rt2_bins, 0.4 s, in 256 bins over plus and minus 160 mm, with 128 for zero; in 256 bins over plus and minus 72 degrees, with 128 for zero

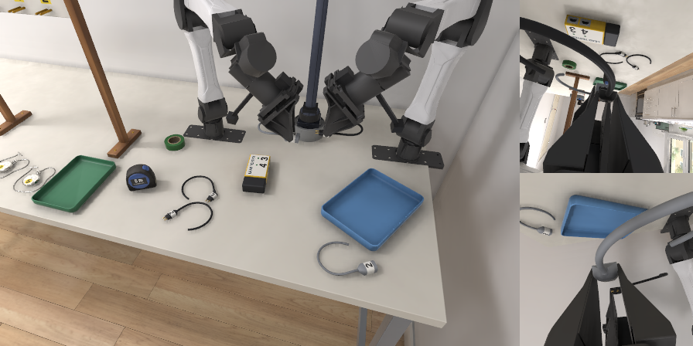R 274 -28 187, 4 74 -67, -100 4 -2, 23. L 273 59 210, 1 -73 -68, 100 1 -1, 17. Camera 879 46 630, -71 -17 -68, -21 98 -2

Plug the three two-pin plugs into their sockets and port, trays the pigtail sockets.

0 127 131 129 128 128 129 211 124 126 129 127 128 126 232
